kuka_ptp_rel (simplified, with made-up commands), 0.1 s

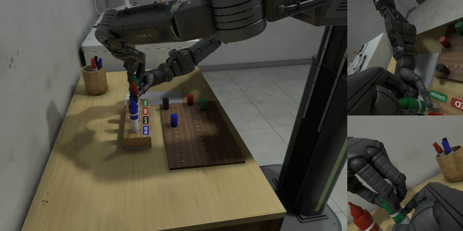R joints 19 27 -51 92 -35 -25 149, 564 -37 828, 47 82 -34, 87 -50 0, 6, tips 14 26 104, 13 51 105, 6 38 53, -8 36 47, -19 35 43. L joints 74 8 -90 50 117 -67 -97, 564 -36 869, 17 -10 -98, 56 83 1, 15, tips 13 -25 104, 20 -52 105, 5 -52 105, -8 -34 49, -18 -34 44. Torso joints 735. Base. Camera 555 682 1195, -13 -83 -54, -99 16 -1

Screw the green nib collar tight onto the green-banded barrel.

R: GRIP(0.0)
L: PTP_REL {A1 -0.08, A2 -0.52, A3 0.41, A4 -1.12, A5 -0.03, A6 -0.92, A7 -1.24}
L: GRIP(0.6)
